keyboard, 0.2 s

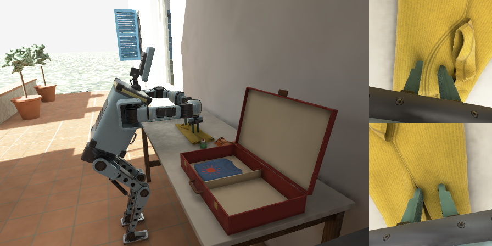R 68 658 1783, 1 100 -1, 95 -1 32, 28. L 11 652 1948, 1 100 0, -95 1 -31, 28. Base. Camera 1480, -1 31 95, 100 3 0

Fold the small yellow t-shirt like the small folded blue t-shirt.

R> f1 L> f1
